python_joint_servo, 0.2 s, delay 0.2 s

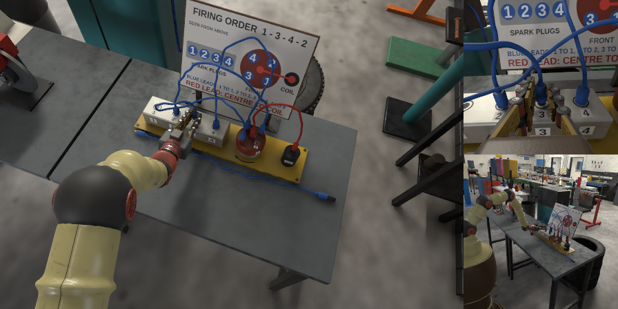R joints -20 45 28 83 20 -51 -8, 858 221 113, 96 6 -27, 6 -100 0, 19. Torso joints 253. Base. Camera 323 -82 993, 46 13 -88, 39 -92 7
arm.servo_j([-0.348, 0.780, 0.489, 1.444, 0.355, -0.892, -0.146])
arm.gripper.move(0.019)
torso.move(0.253)
base.move(0.000, 0.000, 0.000)

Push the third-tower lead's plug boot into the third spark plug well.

arm.servo_j([-0.349, 0.811, 0.492, 1.426, 0.358, -0.873, -0.143])
arm.gripper.move(0.000)
